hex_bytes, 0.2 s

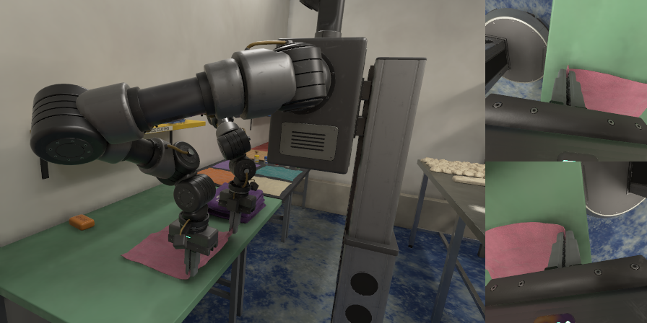R -4 425 839, -8 100 -2, 92 6 -40, 2. L -101 426 615, -3 100 7, -92 -6 39, 3. Base. Camera 467, 1 23 97, 100 -6 0

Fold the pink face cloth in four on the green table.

7FF811810800800800FFF8067F280A800800800F94800800800
